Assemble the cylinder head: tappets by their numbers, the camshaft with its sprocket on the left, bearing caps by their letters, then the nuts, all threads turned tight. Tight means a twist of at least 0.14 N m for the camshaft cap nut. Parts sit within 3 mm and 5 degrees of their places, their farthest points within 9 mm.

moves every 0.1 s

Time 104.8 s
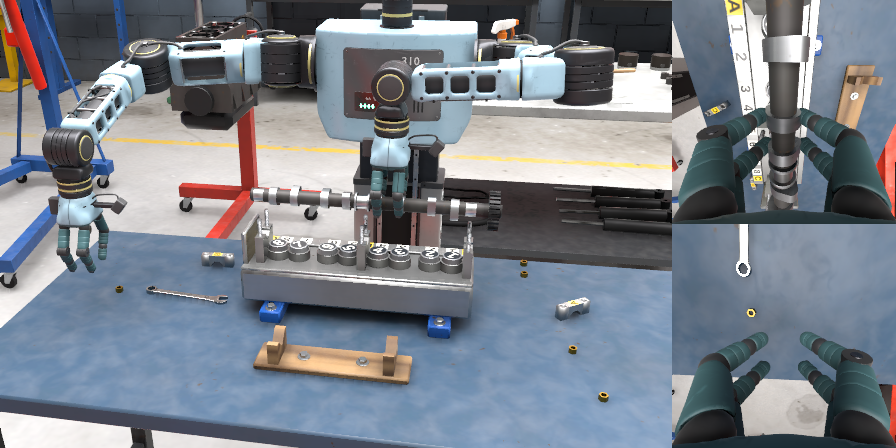C524 R381653552500600500489500401032t518476631i519524631m481524631r481476631e402577623 L523625547500600500482500402026t519518630i519477631m481480631r481524631e599565539

L504517511e499507499
L503515507e498507499
L502512504e499507499
L501507502e499506499
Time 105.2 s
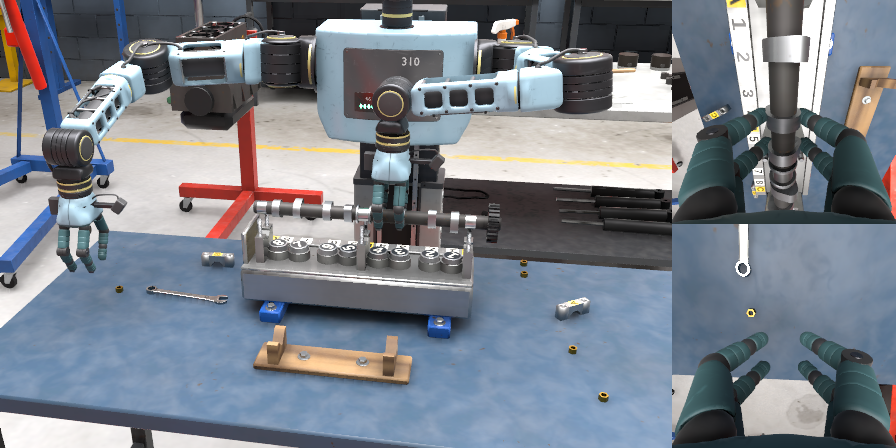C524 R381653552500600500489500401032t518476631i519524631m481524631r481476631e402577623 L523632549500600500482500402026t519519630i519477631m481480631r481524631e599568539

L501502502e498501500
L501497502e499499500
Le500499500
Le501499500
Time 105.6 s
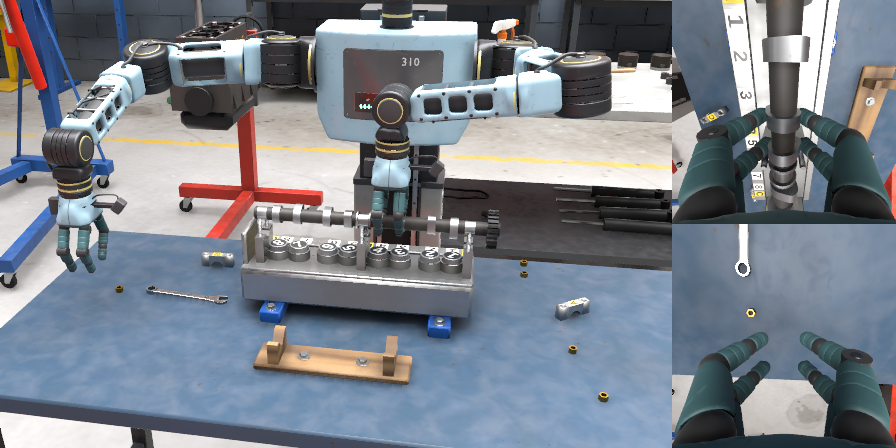C524 R381653552500600500489500401032t518476631i519524631m481524631r481476631e402577623 L523635549500600500482500402026t519519630i519477631m481480631r481524631e599569539

Le501499500
Le500498500
Le500498500
Le500498500
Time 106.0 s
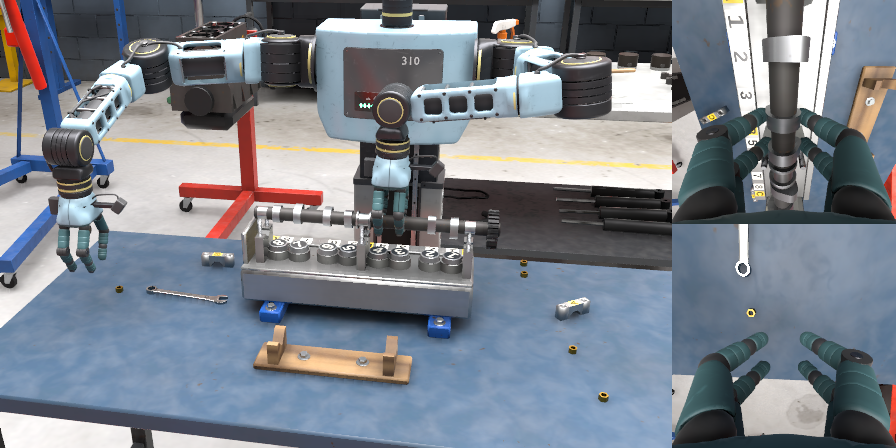C524 R381653552500600500489500401032t518476631i519524631m481524631r481476631e402577623 L523635549500600500482500402026t519519630i519477631m481480631r481524631e599569539

Le499496501
hold
hold
hold
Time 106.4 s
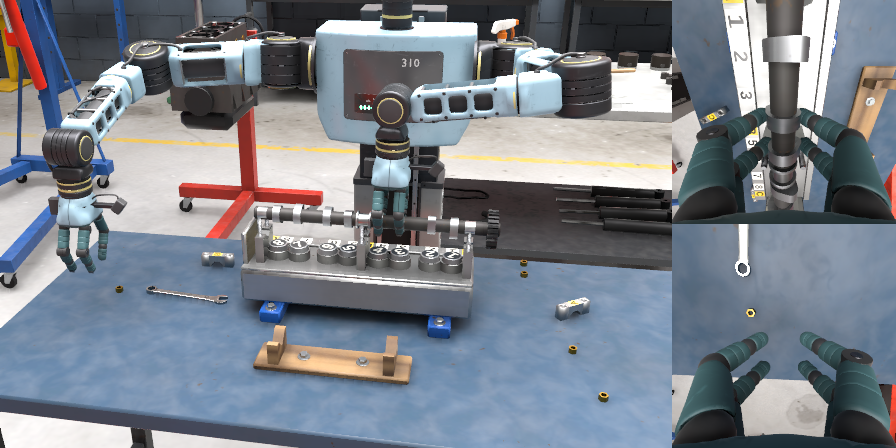C524 R381653552500600500489500401032t518476631i519524631m481524631r481476631e402578623 L523635549500600500482500402026t519519630i519477631m481480631r481524631e599569539

hold
L501496501
L501499501500499500500
L501502501
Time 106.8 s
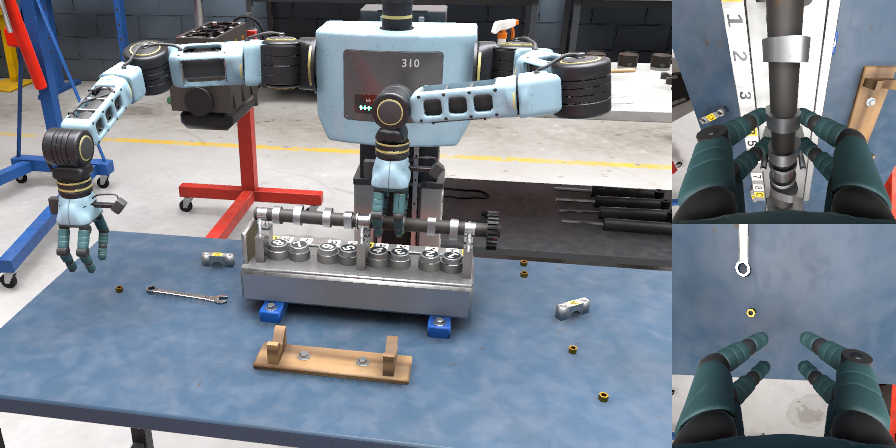C524 R381653552500600500489500401032t518476631i519524631m481524631r481476631e402578623 L523636549500600500482500402026t519519630i519477631m481480631r481524631e598569539

L501504502
L501504502
L501503502
L501502501
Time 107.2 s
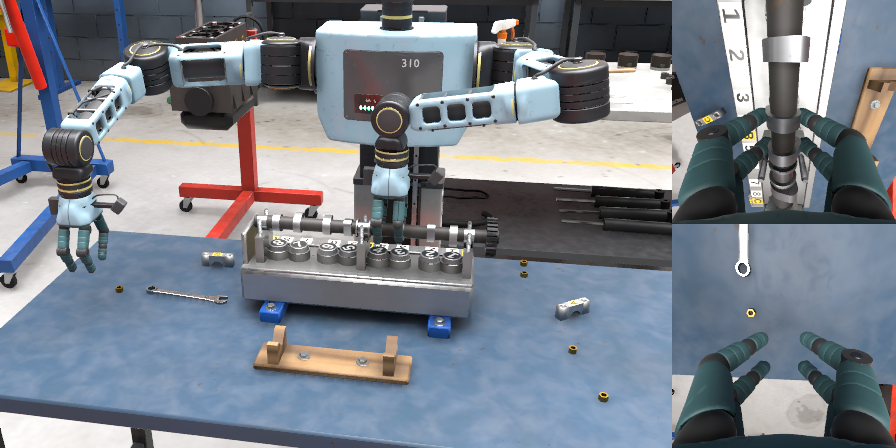C524 R381653552500600500489500401032t518476631i519524631m481524631r481476631e402578623 L523639549500600500483500401026t519519630i519477631m481480631r481524631e598571538

L501502501
L502502501
L502501502
L502500502
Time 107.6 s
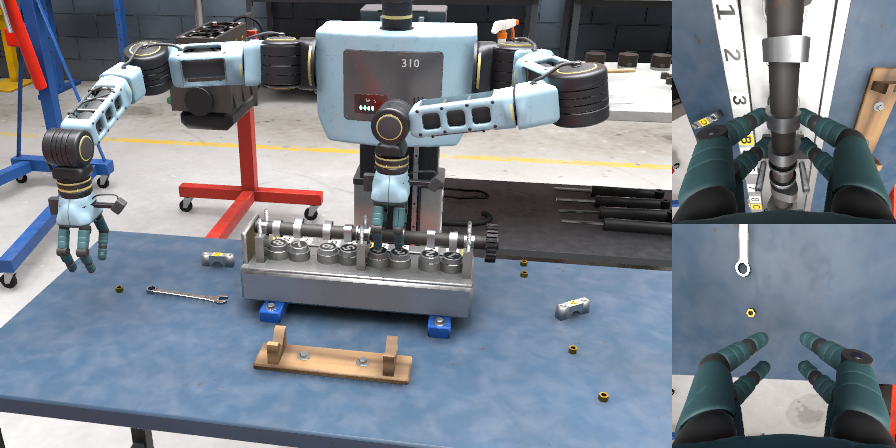C524 R381653552500600500489500401032t518476631i519524631m481524631r481476631e402578623 L523642549500600501483501401026t519519630i519477631m481480631r481524631e598572538

L501499502
hold
L501496501
hold
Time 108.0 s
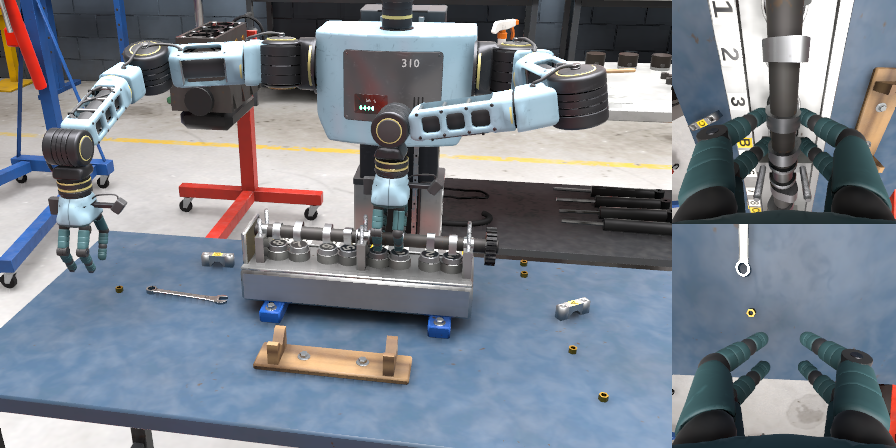C524 R381653552500600500489500401032t518476631i519524631m481524631r481476631e402578623 L523643549500600500483500401026t519519630i519477631m481480631r481524631e597573538

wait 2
L501500502t500480491i500534484m500531484r500466485
Lt500499500i500499500m500499500r500499500
Lt500502500i500498500m500498500r500502500
L501501502t500504500i500496500m500496500r500504500
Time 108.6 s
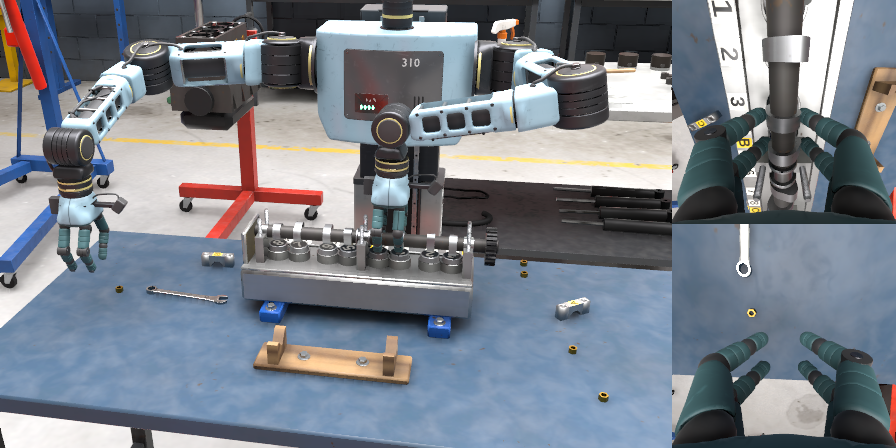C524 R381653552500600500489500401032t518476631i519524631m481524631r481476631e402578623 L523643549500600500483500401030t519521631i519474631m481478631r481526631e597573538

Lt500511500i500491500m500489500r500510500
Lt500513500i500490499m500487499r500511499
Lt500510501i500494500m500491500r500507500
Lt500504501i500498500m500496500r500501500
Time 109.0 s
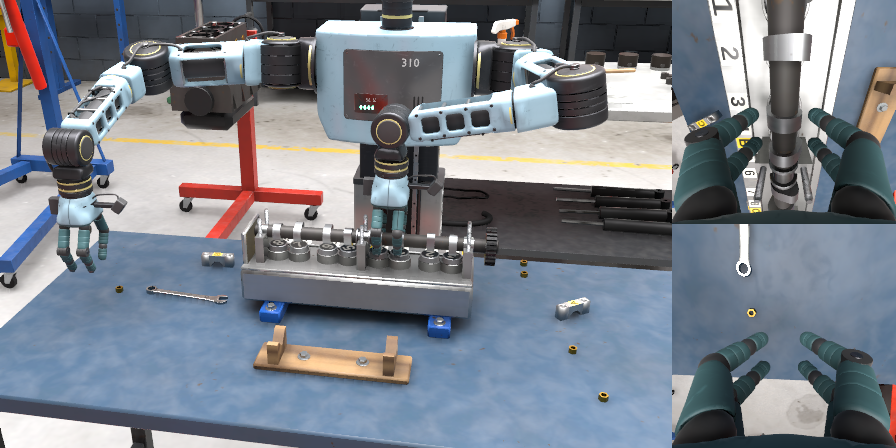C524 R381653552500600500489500401032t518476631i519524631m481524631r481476631e402578623 L523644550500600500483500401052t519534631i519466631m481467631r481536631e597573538

Li500501500r500497500
hold
R501499501 L501499501r500498500
R501503501 L501496501
R500508502 L501491501
R500513502 L502483501
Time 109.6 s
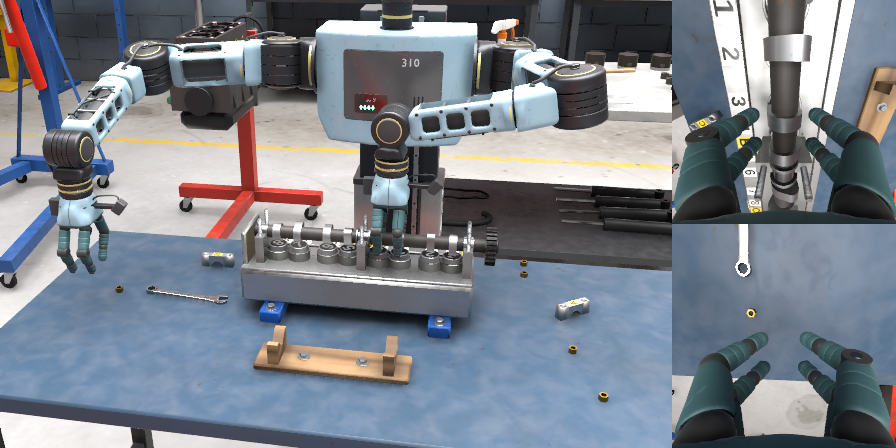C524 R381654552500600500489500401032t518476631i519524631m481524631r481476631e402578623 L523643550500600500483500401051t519533631i519467631m481466631r481533631e597573538

R500515502 L502474500500499500500
R500516502 L502467499e503481502
R500514501 L503464497500498500500e505482502
R501510501 L506467492500496500500e508483503
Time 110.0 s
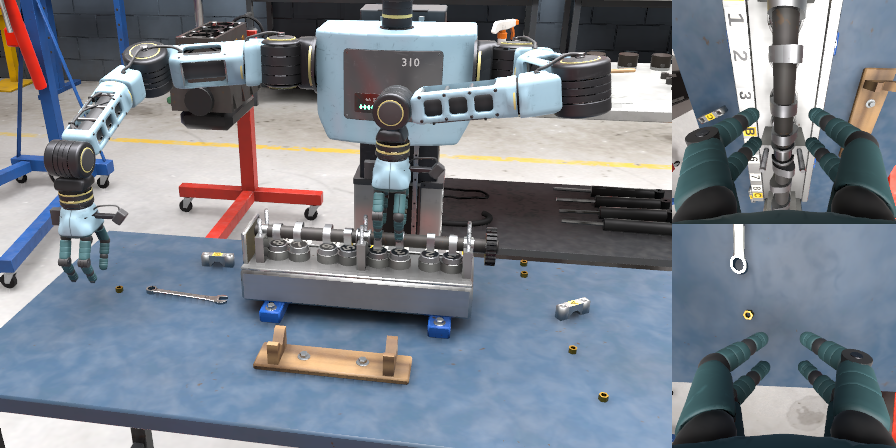C524 R380659552500600500489500401032t518476631i519524631m481524631r481476631e402578621 L523634549500600500484500401050t519533631i519467631m481466631r481533631e599568539

R501505501 L511475486500494500500
L517486477500491500500
L523495469500488500500
L529501459500486500500
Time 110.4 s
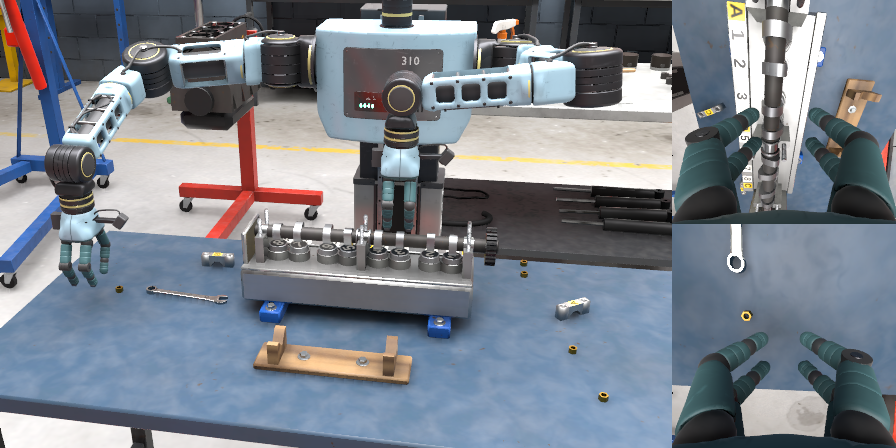C524 R380660552500600500489500401032t518476631i519524631m481524631r481476631e402578621 L527628543499600500492500400050t519533631i519467631m481466631r481533631e604566540

L533505452500484500500
L537507447500483500500
L539509444500482500500
L539509443499481500500
